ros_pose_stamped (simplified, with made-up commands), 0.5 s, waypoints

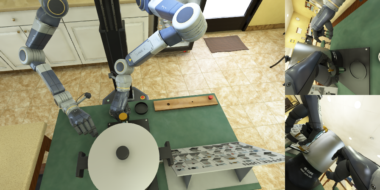R 570 -81 186, 68 41 -61, 40 50 77, 27, tips 15 18 124, 15 76 125, 6 43 74, -10 40 66, -22 39 60. L 482 51 166, 28 30 -91, -73 68 0, 24, tips 15 -19 125, 15 -73 126, 7 -44 74, -10 -40 66, -22 -39 60. Base. Camera 830 113 807, -59 4 -81, 10 100 -2
right_pose: {position: {x: 0.5696, y: -0.0811, z: 0.1862}, orientation: {x: 0.353, y: 0.825, z: 0.358, w: 0.259}}
right_gripper: {position: 0.0267}
right_thumb: {thumb_x: 0.0151, thumb_y: 0.0179, thumb_z: 0.1242}
right_index: {index_x: 0.0148, index_y: 0.0756, index_z: 0.1253}
right_middle: {middle_x: 0.0065, middle_y: 0.0434, middle_z: 0.0739}
right_ring: {ring_x: -0.0099, ring_y: 0.0399, ring_z: 0.0659}
right_little: {little_x: -0.0216, little_y: 0.0389, little_z: 0.0597}
left_pose: {position: {x: 0.4823, y: 0.0505, z: 0.1662}, orientation: {x: -0.390, y: 0.896, z: 0.085, w: 0.195}}
left_gripper: {position: 0.0242}
left_thumb: {thumb_x: 0.0149, thumb_y: -0.0194, thumb_z: 0.1246}
left_index: {index_x: 0.0147, index_y: -0.0734, index_z: 0.1256}
left_middle: {middle_x: 0.0067, middle_y: -0.0438, middle_z: 0.0737}
left_ring: {ring_x: -0.0101, ring_y: -0.0402, ring_z: 0.0662}
left_little: {little_x: -0.0216, little_y: -0.0389, little_z: 0.0599}
base: {forward: 0.0000, left: 0.0000, turn_left: 0.000}

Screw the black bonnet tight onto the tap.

right_pose: {position: {x: 0.5697, y: -0.0814, z: 0.1860}, orientation: {x: 0.352, y: 0.825, z: 0.358, w: 0.259}}
right_gripper: {position: 0.0265}
right_thumb: {thumb_x: 0.0149, thumb_y: 0.0174, thumb_z: 0.1242}
right_index: {index_x: 0.0146, index_y: 0.0760, index_z: 0.1252}
right_middle: {middle_x: 0.0065, middle_y: 0.0434, middle_z: 0.0732}
right_ring: {ring_x: -0.0100, ring_y: 0.0399, ring_z: 0.0657}
right_little: {little_x: -0.0217, little_y: 0.0397, little_z: 0.0589}
left_pose: {position: {x: 0.4822, y: 0.0518, z: 0.1660}, orientation: {x: -0.424, y: 0.879, z: 0.095, w: 0.195}}
left_gripper: {position: 0.0032}
left_thumb: {thumb_x: 0.0152, thumb_y: -0.0310, thumb_z: 0.1227}
left_index: {index_x: 0.0160, index_y: -0.0609, index_z: 0.1234}
left_middle: {middle_x: 0.0067, middle_y: -0.0438, middle_z: 0.0717}
left_ring: {ring_x: -0.0101, ring_y: -0.0402, ring_z: 0.0642}
left_little: {little_x: -0.0206, little_y: -0.0388, little_z: 0.0579}
base: {forward: -0.0001, left: 0.0000, turn_left: 0.000}
